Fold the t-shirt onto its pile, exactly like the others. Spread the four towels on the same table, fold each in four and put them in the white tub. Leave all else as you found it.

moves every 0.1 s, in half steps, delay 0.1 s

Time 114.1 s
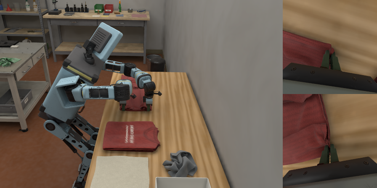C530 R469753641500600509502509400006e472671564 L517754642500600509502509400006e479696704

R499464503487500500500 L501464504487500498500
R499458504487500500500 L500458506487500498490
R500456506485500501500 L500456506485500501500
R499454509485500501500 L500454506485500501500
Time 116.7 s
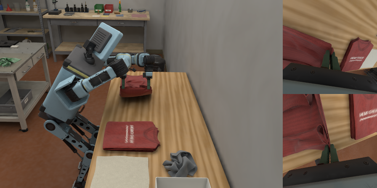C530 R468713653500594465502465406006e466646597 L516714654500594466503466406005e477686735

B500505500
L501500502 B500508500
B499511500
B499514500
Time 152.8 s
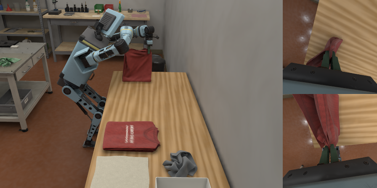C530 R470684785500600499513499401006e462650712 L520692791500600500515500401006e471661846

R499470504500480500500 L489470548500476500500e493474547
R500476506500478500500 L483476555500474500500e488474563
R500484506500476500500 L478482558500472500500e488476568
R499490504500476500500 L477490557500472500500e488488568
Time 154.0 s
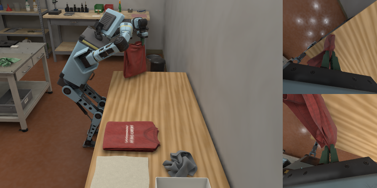C530 R468676789500600500558500419006e462647717 L504684824500600500568500427006e462653884

R492498507500478500500 L454500537500474500500
R492500507500480500500 L456500532501476502500
R494500506500482500500 L460500525501480502500e474494534
R495500504500486500500e507514508 L469500519501484502500
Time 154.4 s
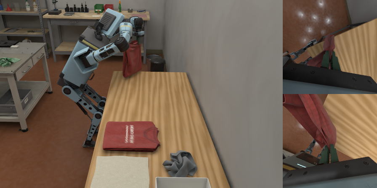C530 R466676791500600500571500429006e462648719 L494684832500600500581500442006e456653895

R496498501500490500500 L477498512500488500500
R498500501 L487500506500494500500
Re503506503
hold
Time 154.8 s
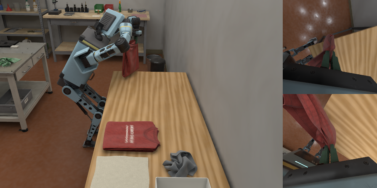C530 R466676791500600500576500435006e463650720 L489684835500600500586500449006e453653899

hold
hold
hold
hold
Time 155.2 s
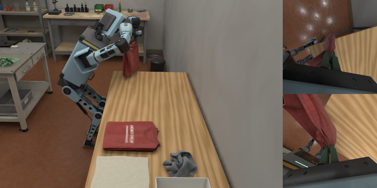C530 R466676792500600500576500435006e464651720 L489684835500600500586500449006e453653899

hold
hold
hold
hold
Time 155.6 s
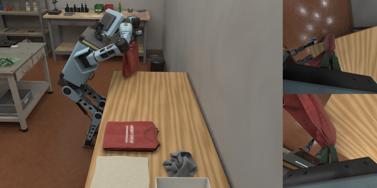C530 R466676792500600500576500435006e464651720 L489684835500600500586500449006e453653899

hold
hold
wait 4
B499499501
B497496503
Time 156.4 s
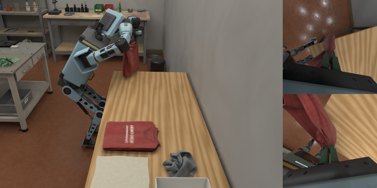C530 R466676792500600500576500435006e464651720 L489684835500600500586500449006e453653899

B495492507
B492488511
B489484514
B486480517
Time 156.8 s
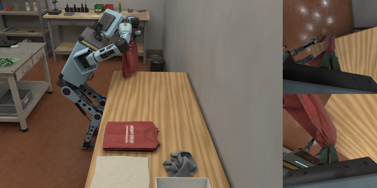C530 R464676790500600499577500437006e463651719 L486684834500600500587500451006e448653898

B484477521
B483474524
B481471526
B479468527
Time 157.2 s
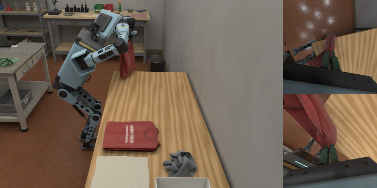C530 R456676786500600499581500442006e460651715 L476684832500600500590500456006e434653892

B477466529
B476464532
B476463533
B475463533
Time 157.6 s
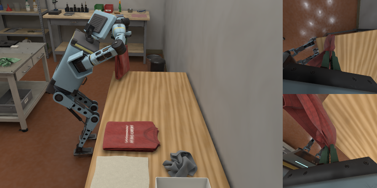C530 R446676779500600499586500449006e457651708 L461684826500600500594500465006e415653883

B475463533
B475462534
B476462533
B476464532
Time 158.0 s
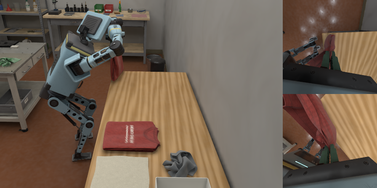C530 R436676770500600499591500458006e454651701 L446684818500600500597500475006e394653870

B477466530
B478467529
B480469527
B481472525
